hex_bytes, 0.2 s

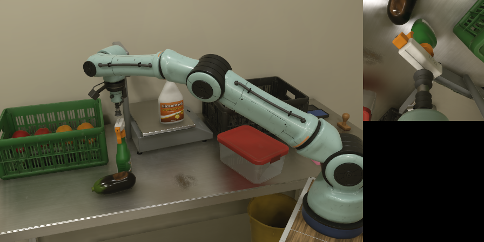R -229 528 1113, 0 100 0, -91 0 42, 0. Camera 777, -1 45 89, 100 2 0

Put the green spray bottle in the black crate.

8027FD8D0800800800FFF
